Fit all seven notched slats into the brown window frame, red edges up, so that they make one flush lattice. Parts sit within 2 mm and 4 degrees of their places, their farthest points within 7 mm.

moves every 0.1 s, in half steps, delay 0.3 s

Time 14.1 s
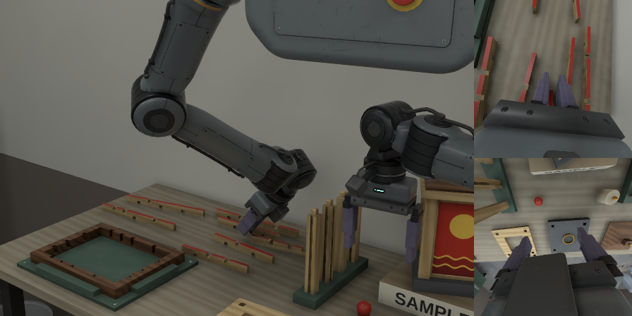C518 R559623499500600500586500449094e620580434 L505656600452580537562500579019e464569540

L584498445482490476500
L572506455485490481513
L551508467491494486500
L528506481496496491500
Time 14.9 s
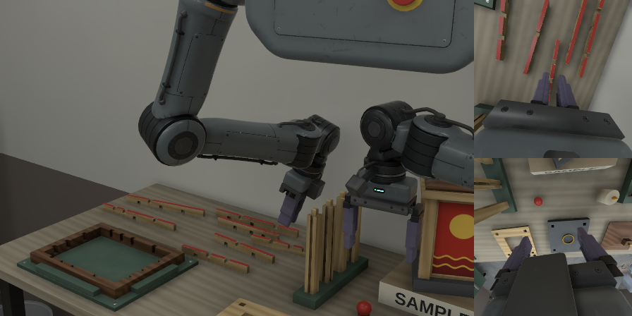C518 R559623499500600500586500449094e620580434 L528647585473595516553500585022e473577523

hold
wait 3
L495520503
L490540508
L488554508498500500500
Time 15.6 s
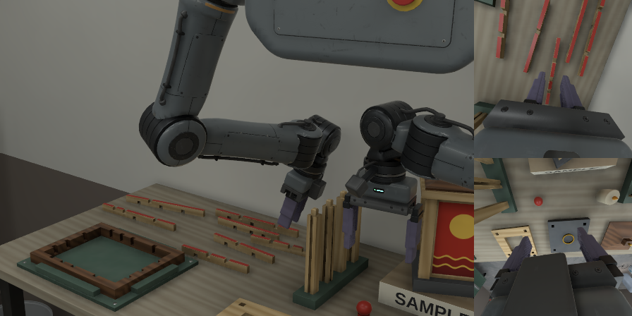C518 R559623499500600500586500449094e620580434 L528647585473595516552500585032e473577523

L490560508e532512482
L493550505e527510487
L496532501e516504493
L495514503
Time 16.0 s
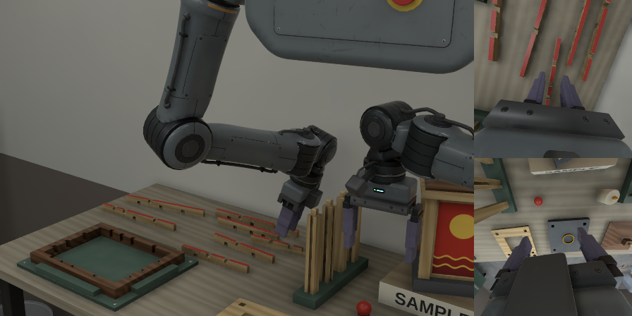C518 R559623499500600500586500449094e620580434 L526654586473595516552501585032e476579521

L500504502
hold
L500500498500502500468
hold
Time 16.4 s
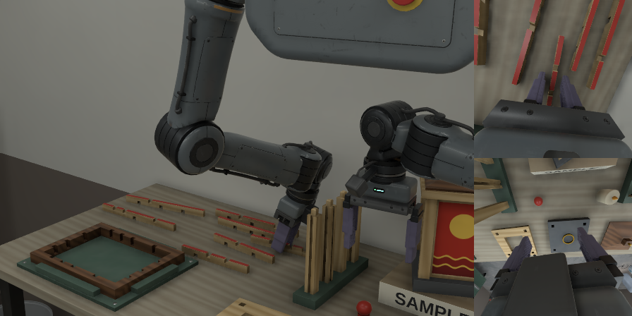C518 R559623499500600500586500449094e620580434 L525662587473595516552501585032e480580519

hold
hold
hold
hold
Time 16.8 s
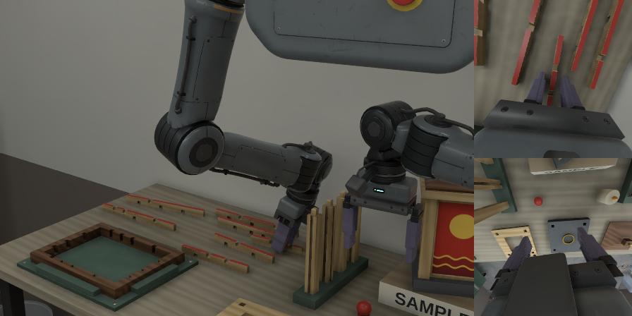C518 R559623499500600500586500449094e620580434 L525662587474595516553501585032e480580519

hold
hold
L500480500
L498458500
L487440502500512500500
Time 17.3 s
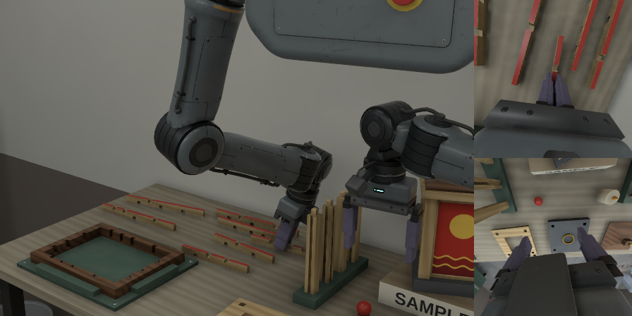C518 R559623499500600500586500449094e620580434 L525662587474595516553501585008e480580519

L474434499500524500500
L451454492500532500500
L433480489500534500500
L427494488500536500500
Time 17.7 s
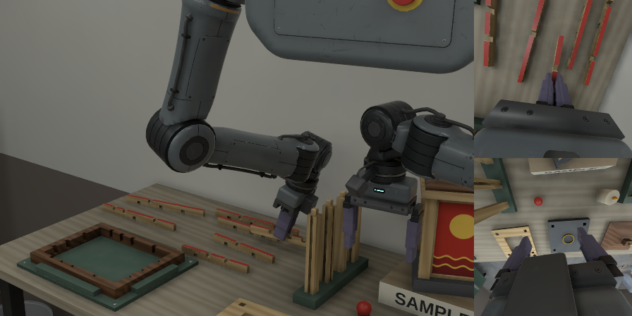C518 R559623499500600500586500449094e620580434 L524654587475595517556500583008e475578519

L429500490500538500500
L427502490500536500500
L425500489500536500500e500486414
L427500488502536500500
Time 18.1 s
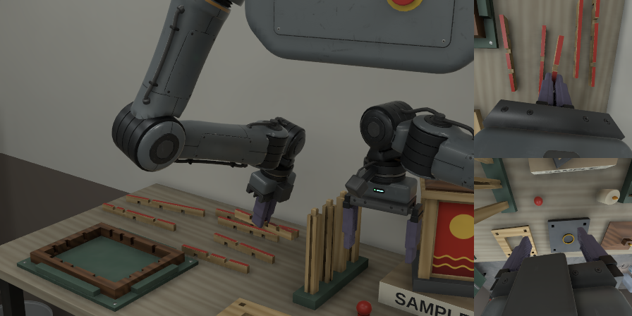C518 R559623499500600500586500449094e620580433 L511647585480595523576500565008e463574507

L427500488502536500500
L425500489500536500500
L425502487500536500500e505488462
L427502486500536500500
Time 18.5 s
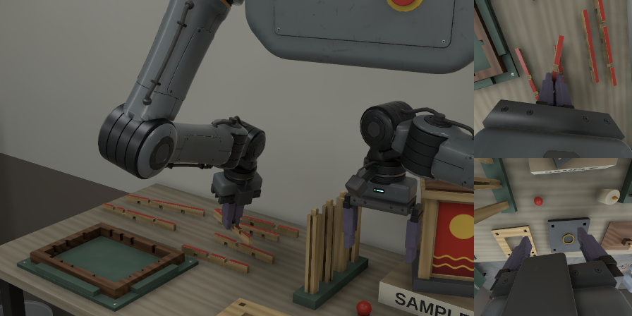C518 R559623499500600500586500449094e620580434 L495648583487595528591500541008e462571489

L427500486500536500500
L425498487498538500500
L427500488498538498500
L427500488500536498500e452468507
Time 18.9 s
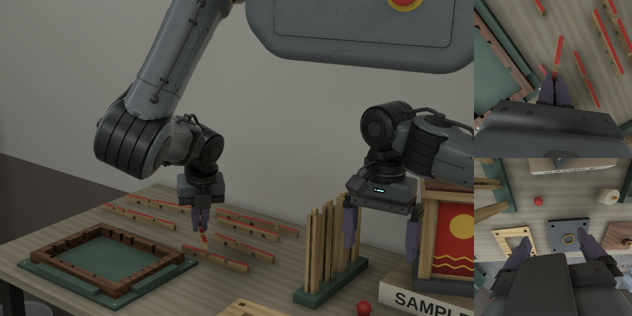C518 R559623499500600500586500449094e620580434 L478648580495595531599500514008e462568481

L427500486500536500500e454466507
L427500486500536500500
L427500488500536500500
L425500485500536500500
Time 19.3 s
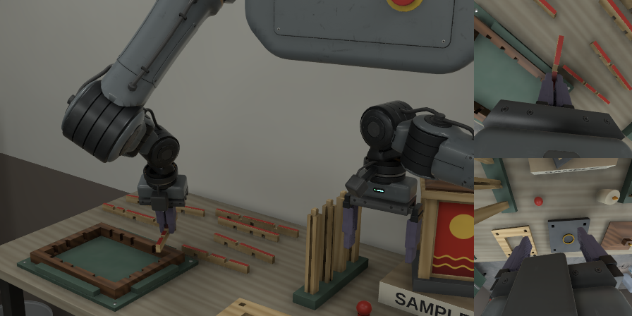C518 R559623499500600500586500449094e620580433 L461647577505595530599500485008e451561482

L427504486500536500500
L433512487500532500500e468476528
L443520489500528500500e478486528
L463526491500518502500
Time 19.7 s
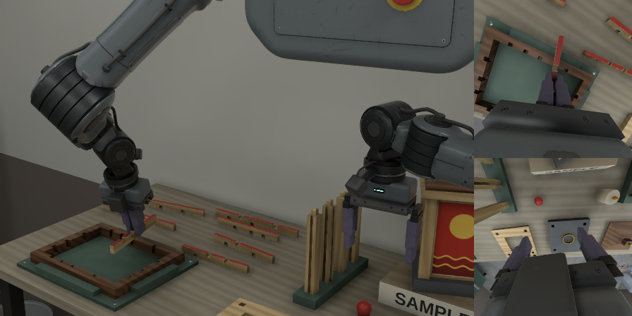C518 R559623499500600500586500449094e620580433 L445648574513595528591500458008e440552485

L478526496500508502500
L492516498
hold
L500500500
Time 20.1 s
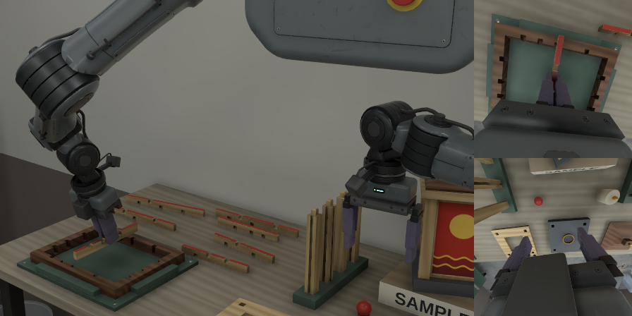C518 R559623499500600500586500449094e620580434 L432651571519595525580500440008e434548491

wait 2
L500502502
L502504502
L502506502
L500506500
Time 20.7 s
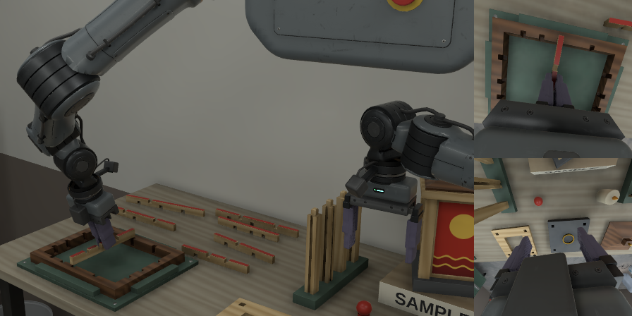C518 R559623499500600500586500449094e620580434 L431654571519595524580500439008e434549492

L500502498
L503500496
L503500496
L503502496
